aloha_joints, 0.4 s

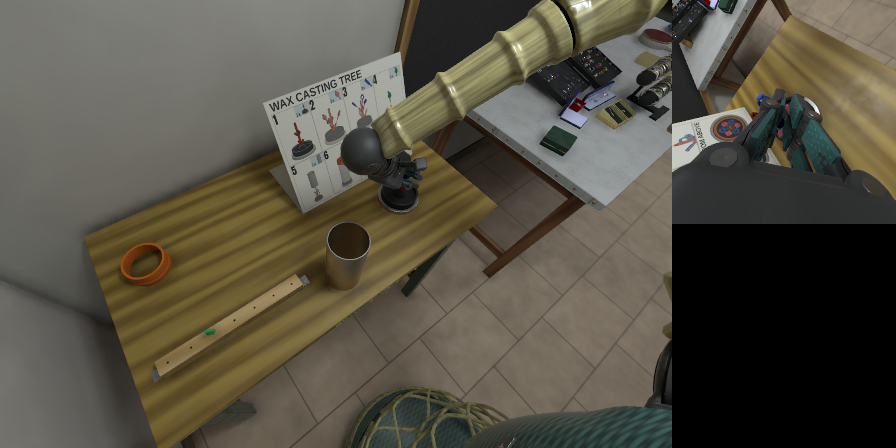R joints 133 33 32 117 100 93 47, 619 -349 139, -17 -68 -71, -30 72 -62, 9. Torso joints 589. Base. Camera 414 147 707, 35 -40 -85, -69 -72 6
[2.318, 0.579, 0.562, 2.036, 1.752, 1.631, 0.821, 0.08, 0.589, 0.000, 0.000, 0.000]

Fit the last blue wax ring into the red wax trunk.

[2.309, 0.583, 0.555, 2.028, 1.742, 1.623, 0.815, 0.06, 0.589, 0.000, 0.000, 0.000]
